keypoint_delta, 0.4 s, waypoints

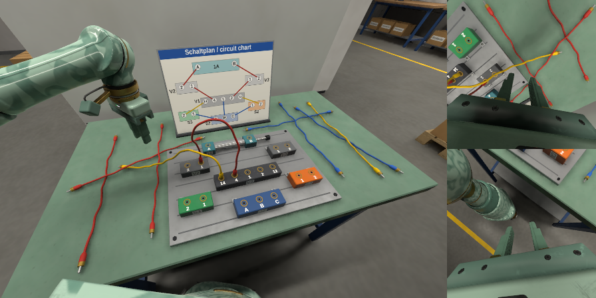R 432 317 25, -39 90 19, 43 -1 90, 34. L -234 315 341, -3 100 -6, -82 1 57, 32. Base. Head 6 47. Camera 497, 0 74 68, 100 0 0

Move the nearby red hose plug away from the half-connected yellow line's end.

R500500500 L380544476477495491469495468 B500500500
